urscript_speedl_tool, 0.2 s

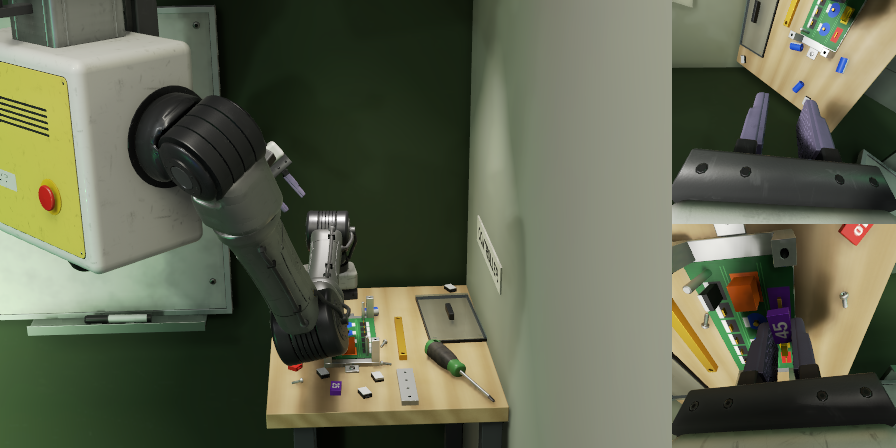R -27 830 1760, 0 100 1, -99 0 -12, 17. L -98 648 1917, 64 76 -10, -76 61 -22, 31. Base. Camera 884, -1 34 94, 100 2 0

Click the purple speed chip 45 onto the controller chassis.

speedl(in_tool([0.008, -0.011, 0.055, 0.00, -0.01, 0.31]), a=5) # right
rq_move(255) # right
speedl(in_tool([0.000, 0.000, 0.000, 0.00, 0.00, 0.00]), a=5) # left
rq_move(170) # left
set_base([0.000, 0.000, 0.00])
